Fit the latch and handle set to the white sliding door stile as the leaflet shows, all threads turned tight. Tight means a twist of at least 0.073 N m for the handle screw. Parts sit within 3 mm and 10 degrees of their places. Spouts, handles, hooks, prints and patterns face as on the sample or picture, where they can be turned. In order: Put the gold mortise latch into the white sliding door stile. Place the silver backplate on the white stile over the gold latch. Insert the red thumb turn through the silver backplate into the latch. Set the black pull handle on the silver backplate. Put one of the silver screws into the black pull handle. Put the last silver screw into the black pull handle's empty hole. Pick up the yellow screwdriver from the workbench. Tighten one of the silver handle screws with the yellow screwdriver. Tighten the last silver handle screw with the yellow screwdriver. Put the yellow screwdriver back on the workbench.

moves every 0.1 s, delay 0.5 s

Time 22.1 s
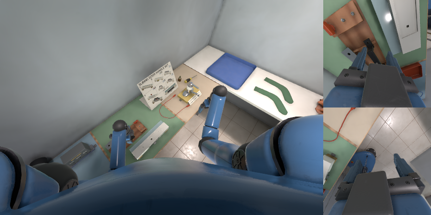C558 R592682356500600500600500509094e568648284 L445707312503600497521496402059e452652235

L486516504500487501500
L495509502500494501500
hold
hold
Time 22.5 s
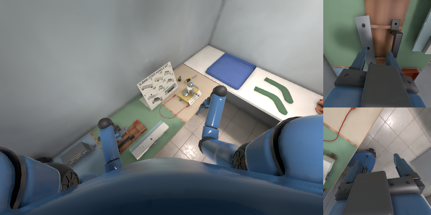C558 R592682356500600500600500509094e568648284 L421710318501600499565499424059e451653245

hold
L500506500
L500513500
L500517500501500500500
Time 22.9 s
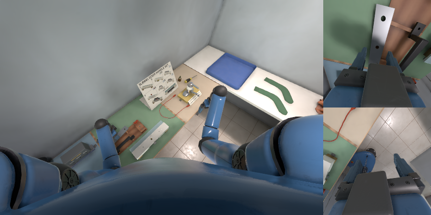C558 R592682356500600500600500509094e568648284 L413717320500600500580500440059e450653249

L500517500
L500515499
L500511500
hold
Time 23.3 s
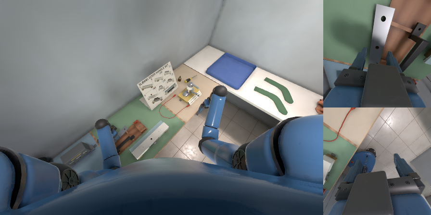C558 R592682356500600500600500509094e568648284 L413718320499600500580500440059e449653249

L500501500
hold
hold
L500500499500500500476
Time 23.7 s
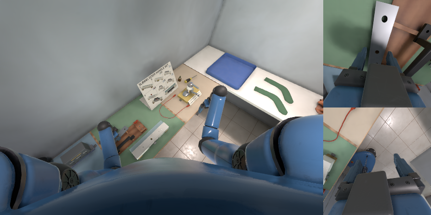C558 R592682356500600500600500509094e568648284 L413725320499600500580501440059e449653249

hold
hold
hold
hold
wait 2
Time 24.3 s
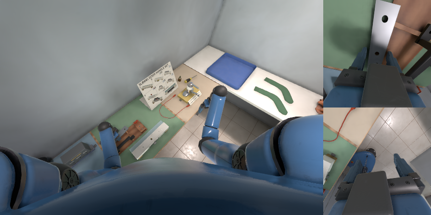C558 R592682356500600500600500509094e568648284 L413727320499600500580501440059e449653249

hold
L500490500
L502480500
L507471500
L515466499500501500500
L530468497500502500500
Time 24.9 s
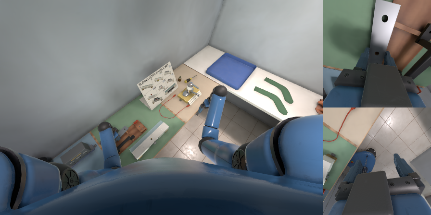C558 R592682356500600500600500509094e568648284 L413727319499600500580501440045e449653249

L545476495500503500500
L556485494500503500500
L562491494500503499500
L564495493499503499500
